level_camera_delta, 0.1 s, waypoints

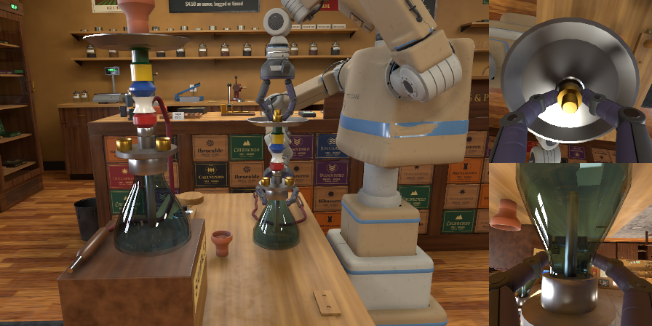R 89 341 989, -13 46 -88, 99 0 -14, 50, tips 0 -33 146, 0 33 146. L 88 95 982, 0 100 0, -98 0 -22, 22, tips 0 19 146, 0 -20 147. Base. Camera 462, 0 22 97, 100 1 0

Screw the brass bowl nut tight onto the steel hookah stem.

R500503502500500499486t500523493i500467489 L500499502500586500485t500466480i500548466 B500500501
